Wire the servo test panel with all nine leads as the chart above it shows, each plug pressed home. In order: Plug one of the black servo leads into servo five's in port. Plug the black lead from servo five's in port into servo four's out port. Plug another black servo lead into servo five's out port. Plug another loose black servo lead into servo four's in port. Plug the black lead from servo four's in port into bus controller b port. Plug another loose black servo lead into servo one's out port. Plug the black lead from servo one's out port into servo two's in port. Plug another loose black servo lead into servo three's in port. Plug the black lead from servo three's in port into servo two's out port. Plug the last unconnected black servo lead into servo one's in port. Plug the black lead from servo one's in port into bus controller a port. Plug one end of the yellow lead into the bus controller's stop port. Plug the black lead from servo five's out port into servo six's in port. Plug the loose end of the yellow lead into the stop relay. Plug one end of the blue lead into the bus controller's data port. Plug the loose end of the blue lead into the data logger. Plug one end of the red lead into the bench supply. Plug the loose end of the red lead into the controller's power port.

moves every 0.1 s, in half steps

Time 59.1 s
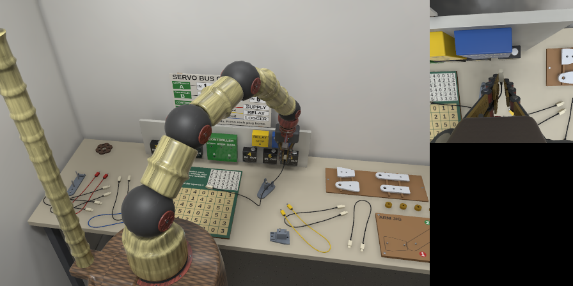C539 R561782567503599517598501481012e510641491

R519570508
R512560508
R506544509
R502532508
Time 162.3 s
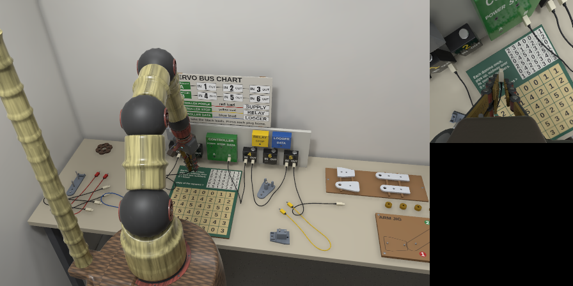C539 R463791574511598514579500438012e453635505

R482498536502460501500
R484498538502460501500
R484498540502460501500
R484504540502460501500
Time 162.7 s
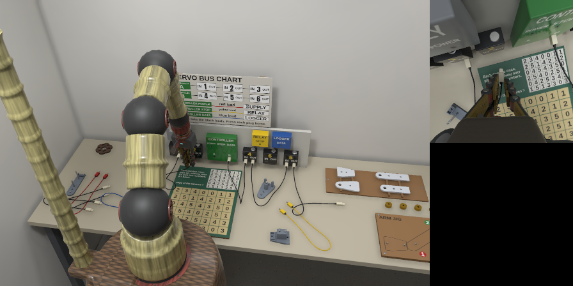C539 R459792582506598517593500463012e453638508

R485506543502462501500
R490512536502472501500
R496514531502484501500
R500514517
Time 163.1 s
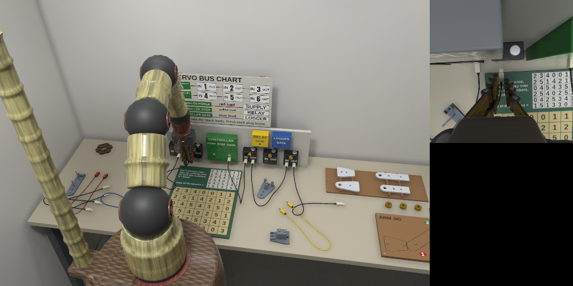C539 R457796590503598517598501480012e453644512

R502506511503498499500
R501502503
R501498498
hold
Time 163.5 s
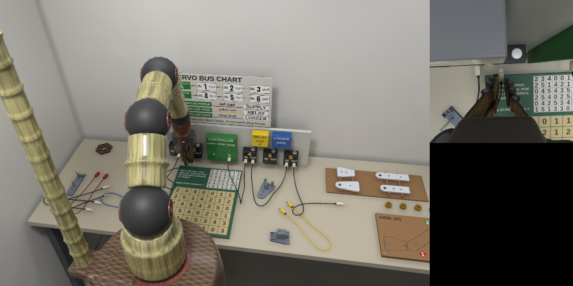C539 R457797591503598518598501480012e453646512

hold
R502496504497496501500
R503496509496494499500
R507496512497496501500
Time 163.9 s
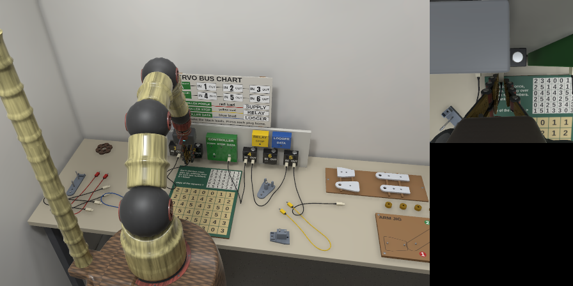C539 R457797593503599516599500483012e453647513

R505496511
R505494511
R504494512
R504496515
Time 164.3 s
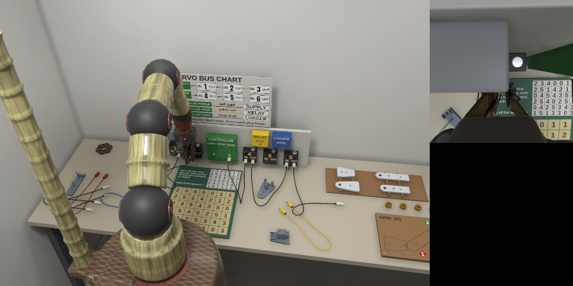C539 R458797595502599516599500483012e454648514

R505496521
R505496518
hold
R504496505
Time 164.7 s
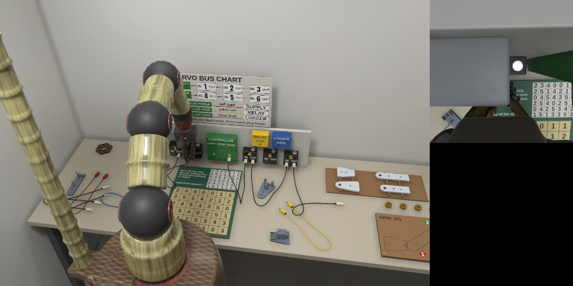C539 R458797596502599515599500483012e454650515

R502496501
hold
R503494499
hold
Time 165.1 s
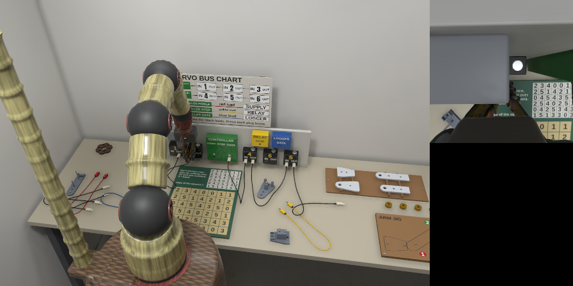C539 R458797596502599516599500483012e454649514

hold
R502494501500500500515
R502494501500500500509
R502494501503500499500
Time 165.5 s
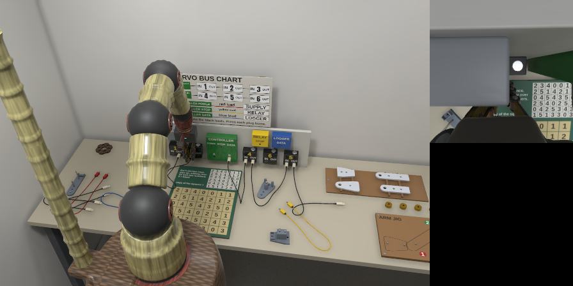C539 R458797596502599515599500484012e454649515

hold
hold
hold
R500484490
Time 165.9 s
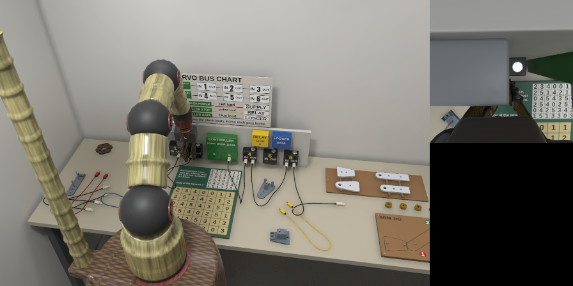C539 R458796596502599517599500484021e454649514

R497462483
R476454471500504500500
R445464457500508500500
R417482448500518500500
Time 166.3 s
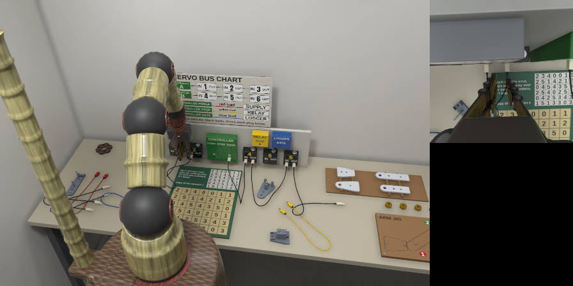C539 R450789590503599517598501479021e450641511

R408492447500528500500
R411496449498536499500
R417498451497538501500
R422496454499538502500
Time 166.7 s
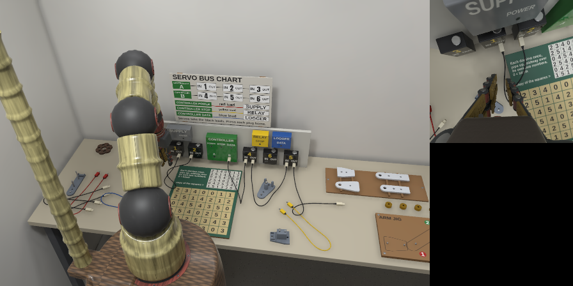C539 R434789581507599516591500459021e437637507

R426498452500538500500
R427494455500538500500
R427496457500538500500
R431496460500538500500
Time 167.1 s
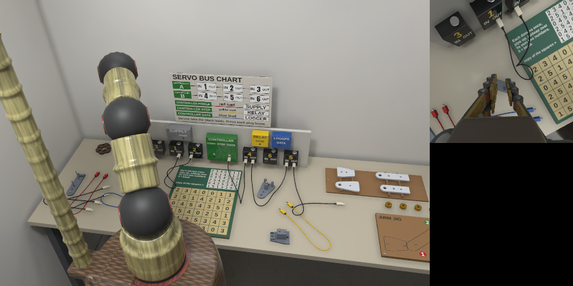C539 R416789571512598513574500433021e426635503

R432496461500538500500
R433496459501538503500
R433496459501538503500
R433496459500538500500
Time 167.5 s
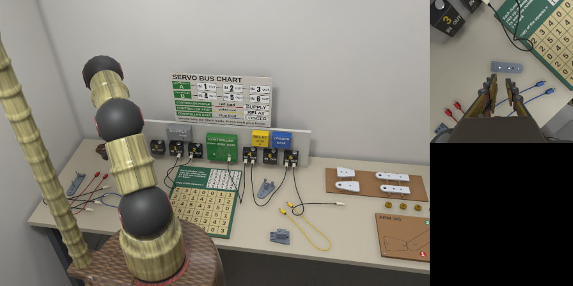C539 R402789563514599510553501415021e417635499

R432496458500538500500
R432498458500538500500
R432496458499538502500
R430496457499538502500
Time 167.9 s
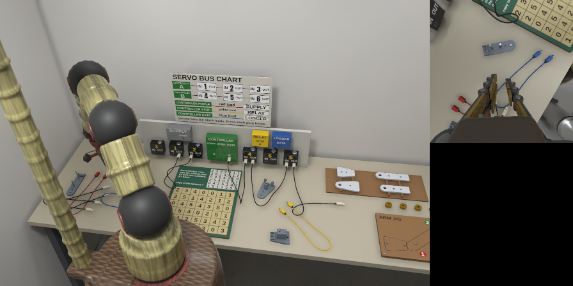C539 R387789555516599505528500404021e407637495

R427496457500538500500
R426498456500538500500
R422496454500538500500
R421500453501538503500
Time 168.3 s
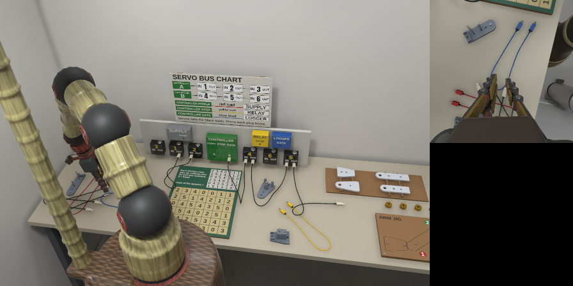C539 R371789546518598501501501400021e398639491

R416506452501536503500
R424516452500532500500
R437524461500524500500
R456528472499514502500
